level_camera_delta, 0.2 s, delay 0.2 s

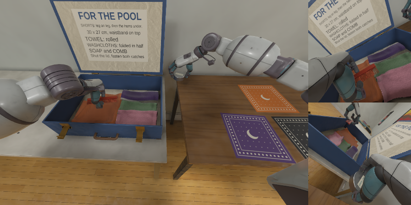R 166 444 630, -2 98 21, -99 -4 10, 68, tips 22 13 153, 30 101 154, 6 102 154. L -267 435 395, 0 100 3, 14 3 -99, 17, tips 24 -32 133, 26 -83 135, 9 -56 81. Base. Head -17 49. Camera 632, 0 75 66, 100 0 0

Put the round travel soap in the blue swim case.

R492490452499503501485t501518498i500488499m500493499 L500500500500500500496t500499499i500504499m500500500 B500500500
